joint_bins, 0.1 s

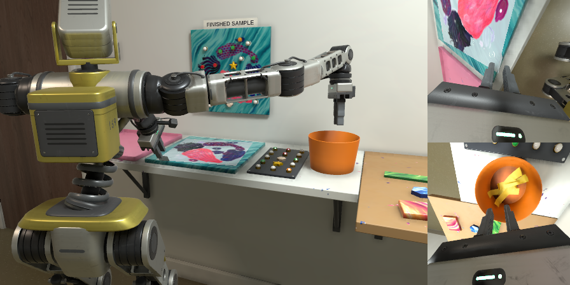R joints 120 81 -110 44 -99 106 -130, 295 -703 165, -14 0 -99, 99 2 -14, 24. L joints 92 -9 -104 117 -127 91 27, 308 -105 57, 56 -13 -82, -80 18 -57, 20. Torso joints 340. Base. Camera -869 -394 416, 96 8 -27, 8 -100 -2

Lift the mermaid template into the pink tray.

128 128 128 128 128 128 128 57 126 128 125 124 125 125 127 46 128 128 128 128
